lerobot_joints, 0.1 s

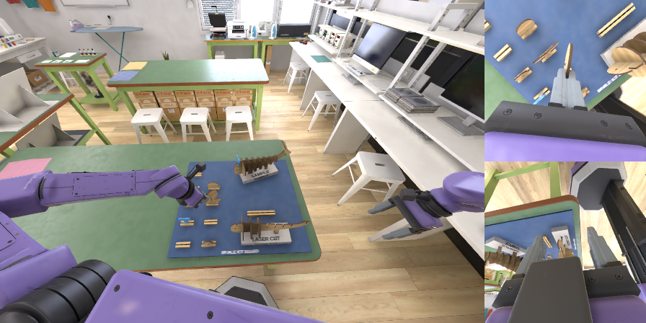R joints 160 43 -16 107 1 -66 77, 404 -380 243, -10 41 -91, -97 -24 0, 70. L joints 133 77 31 141 54 62 14, 394 218 206, 32 -21 -92, -58 -81 -1, 3. Torso joints 788. Base. Camera 127 17 762, 65 13 -75, 20 -98 0
{"right_j1.pos": 160.1, "right_j2.pos": 43.3, "right_j3.pos": -15.6, "right_j4.pos": 107.5, "right_j5.pos": 0.9, "right_j6.pos": -66.0, "right_j7.pos": 77.0, "right_grip.pos": 74, "left_j1.pos": 133.1, "left_j2.pos": 76.8, "left_j3.pos": 31.5, "left_j4.pos": 141.1, "left_j5.pos": 53.8, "left_j6.pos": 62.5, "left_j7.pos": 13.6, "left_grip.pos": 3, "t1.pos": 788.1, "forward.pos": 0.0, "left.pos": 0.0, "turn_left.pos": 0.0}

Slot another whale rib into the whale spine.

{"right_j1.pos": 160.1, "right_j2.pos": 43.3, "right_j3.pos": -15.7, "right_j4.pos": 107.5, "right_j5.pos": 0.9, "right_j6.pos": -66.0, "right_j7.pos": 77.0, "right_grip.pos": 74, "left_j1.pos": 124.6, "left_j2.pos": 54.1, "left_j3.pos": 44.7, "left_j4.pos": 139.6, "left_j5.pos": 51.0, "left_j6.pos": 62.7, "left_j7.pos": 49.3, "left_grip.pos": 0, "t1.pos": 787.9, "forward.pos": 0.0, "left.pos": 0.0, "turn_left.pos": 0.0}
